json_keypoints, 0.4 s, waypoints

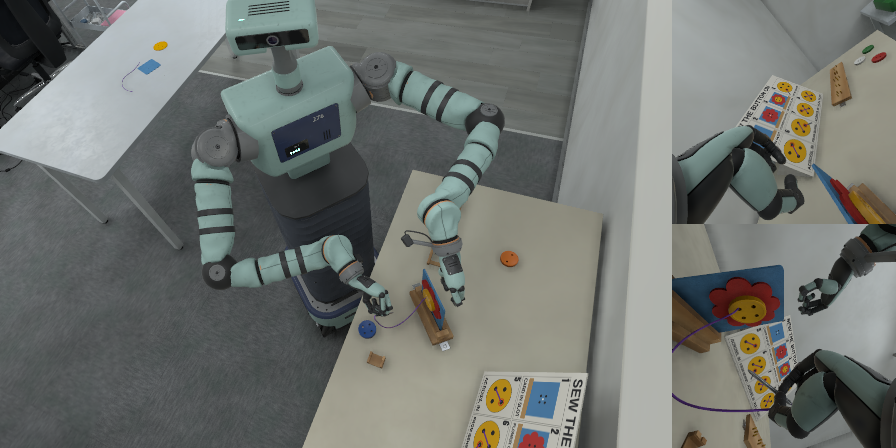R 551 -51 145, 69 -20 -70, 67 52 52, 0, tips 15 32 90, 16 44 92, 5 37 52. L 610 102 223, 17 -3 -98, -97 16 -17, 10, tips 15 -24 91, 15 -55 92, 5 -37 62. Base. Camera 878 -208 1149, -52 15 -84, 45 89 -12
{"right": {"points": [468.3, -27.9, 228.5, 544.4, -56.6, 139.7, 557.9, -46.2, 150.1], "thumb": [15.3, 32.2, 90.4], "index": [15.8, 44.0, 91.8], "middle": [5.4, 37.4, 52.5]}, "left": {"points": [590.1, 106.0, 340.7, 596.1, 104.7, 220.0, 624.8, 99.9, 225.1], "thumb": [14.9, -23.8, 90.6], "index": [14.5, -54.9, 92.1], "middle": [5.5, -36.9, 62.1]}, "base": [0.0, 0.0, 0.000]}

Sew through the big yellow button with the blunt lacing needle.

{"right": {"points": [476.6, -13.4, 220.3, 558.0, -20.0, 131.8, 571.5, -16.9, 146.2], "thumb": [16.1, 38.0, 87.8], "index": [17.1, 38.0, 87.8], "middle": [5.4, 37.4, 52.4]}, "left": {"points": [590.1, 106.0, 340.7, 596.3, 104.7, 219.9, 624.7, 99.9, 225.0], "thumb": [14.7, -23.7, 90.6], "index": [14.5, -54.9, 92.2], "middle": [5.5, -36.6, 61.6]}}
